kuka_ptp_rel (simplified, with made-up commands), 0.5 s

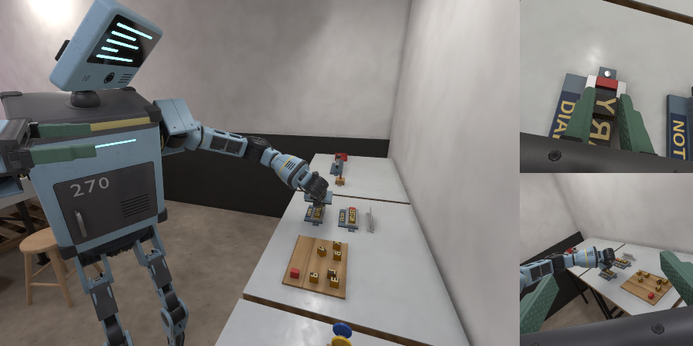R joints 71 38 -23 121 -75 56 -5, 412 -72 492, 14 99 -7, 98 -15 -13, 110. L joints 54 66 -53 67 -144 93 119, 364 727 44, -32 64 -70, 89 45 1, 24. Torso joints 483. Base. Camera 918 -134 578, -69 63 -36, 68 73 -3

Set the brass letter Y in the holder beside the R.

R: PTP_REL {A1 0.08, A2 -0.07, A3 -0.10, A4 -0.04, A5 -0.08, A6 -0.01, A7 0.04}
L: PTP_REL {A1 -0.14, A2 -1.29, A3 -0.31, A4 -1.50, A5 -0.55, A6 -0.82, A7 0.28}
L: GRIP(15.4)
